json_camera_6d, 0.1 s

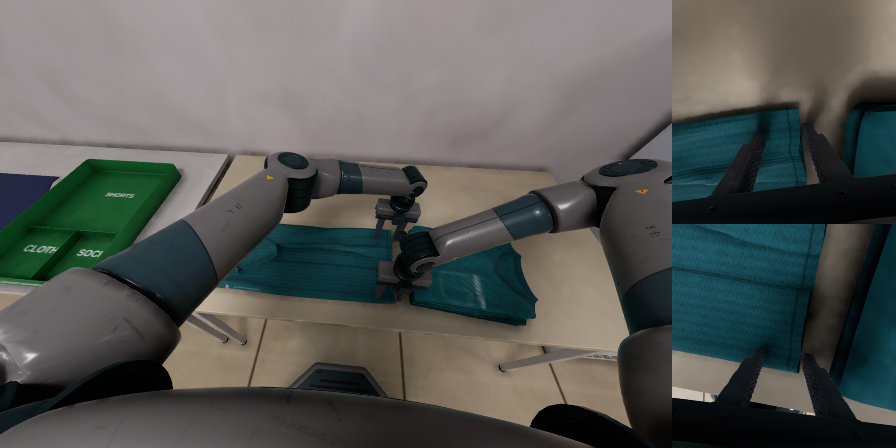R 158 215 703, -8 61 79, 99 12 1, 55. L 179 44 837, -8 60 79, 99 12 2, 55. Base. Head 5 52. Camera 711, 0 -61 -79
{"right": {"position": [0.158, 0.215, 0.703], "rotation": [0.089, -0.787, 0.611, 0.993, 0.120, 0.010], "gripper": 0.055}, "left": {"position": [0.179, 0.044, 0.837], "rotation": [0.085, -0.788, 0.609, 0.993, 0.119, 0.015], "gripper": 0.055}, "base": [0.000, 0.000, 0.000], "head": [0.088, 0.908]}

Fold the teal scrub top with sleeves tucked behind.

{"right": {"position": [0.158, 0.218, 0.709], "rotation": [0.089, -0.788, 0.609, 0.993, 0.120, 0.010], "gripper": 0.055}, "left": {"position": [0.179, 0.050, 0.840], "rotation": [0.085, -0.788, 0.610, 0.993, 0.118, 0.014], "gripper": 0.055}, "base": [0.000, 0.000, 0.000], "head": [0.088, 0.908]}
